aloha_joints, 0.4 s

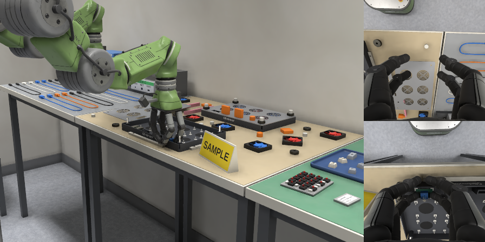R joints -17 -23 54 68 42 -122 -31, 428 -94 26, 2 -1 -100, 0 100 -1, 6, tips 18 -12 144, 18 9 144, -18 19 146, -18 -20 146. L joints 22 -16 65 63 121 147 8, 452 352 131, 1 0 -100, 1 100 0, 54, tips 18 35 147, 18 -35 147, -18 -35 146, -18 35 146. Torso joints 758. Base. Camera -286 -959 382, 64 72 -26, 75 -66 1
[0.392, -0.271, 1.127, 1.107, 2.109, 2.564, 0.140, 0.43, 0.018, 0.035, 0.147, 0.018, -0.035, 0.147, -0.018, -0.035, 0.146, -0.018, 0.035, 0.146, -0.294, -0.394, 0.936, 1.191, 0.726, -2.131, -0.543, 0.05, 0.018, -0.012, 0.144, 0.018, 0.009, 0.144, -0.018, 0.019, 0.146, -0.018, -0.020, 0.146, 0.758, 0.000, 0.000, 0.000]

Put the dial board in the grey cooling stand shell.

[0.388, -0.261, 1.125, 1.099, 2.107, 2.565, 0.142, 0.43, 0.018, 0.035, 0.147, 0.018, -0.036, 0.147, -0.018, -0.035, 0.146, -0.018, 0.035, 0.146, -0.287, -0.367, 0.895, 1.163, 0.708, -2.088, -0.568, 0.05, 0.018, -0.013, 0.144, 0.018, 0.009, 0.144, -0.018, 0.009, 0.143, -0.018, -0.009, 0.143, 0.757, 0.000, 0.000, 0.000]
